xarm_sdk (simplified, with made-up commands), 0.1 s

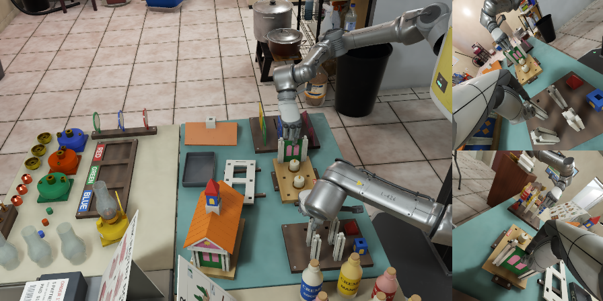R 581 -87 109, 1 12 -99, 2 99 12, 0, tips 17 43 133, 18 55 135, 7 48 68, -11 47 60. L 596 285 114, 0 0 -100, 0 100 0, 4, tips 16 -36 134, 18 -65 135, 7 -48 68, -11 -46 60. Base. Camera 843 1014 1008, -2 -77 -64, -100 6 -5
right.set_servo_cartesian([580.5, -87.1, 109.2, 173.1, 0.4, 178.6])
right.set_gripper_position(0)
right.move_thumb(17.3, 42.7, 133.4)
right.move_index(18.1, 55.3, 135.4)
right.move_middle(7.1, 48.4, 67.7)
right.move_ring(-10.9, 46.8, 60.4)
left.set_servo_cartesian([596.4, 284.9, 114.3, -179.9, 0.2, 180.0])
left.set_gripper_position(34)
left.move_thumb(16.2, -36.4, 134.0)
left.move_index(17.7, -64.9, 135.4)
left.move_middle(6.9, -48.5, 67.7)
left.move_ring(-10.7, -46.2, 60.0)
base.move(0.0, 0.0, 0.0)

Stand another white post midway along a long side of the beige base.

right.set_servo_cartesian([580.4, -87.1, 108.6, 173.1, 0.4, 178.6])
right.set_gripper_position(3)
right.move_thumb(19.3, 65.7, 123.4)
right.move_index(22.1, 32.3, 124.4)
right.move_middle(7.1, 47.9, 68.1)
right.move_ring(-10.8, 46.3, 60.3)
left.set_servo_cartesian([597.0, 284.5, 117.2, -179.9, 0.1, 180.0])
left.set_gripper_position(0)
left.move_thumb(18.2, -55.4, 127.9)
left.move_index(20.3, -45.9, 128.3)
left.move_middle(6.9, -48.3, 68.4)
left.move_ring(-10.7, -46.3, 59.9)
base.move(0.0, 0.1, 0.0)
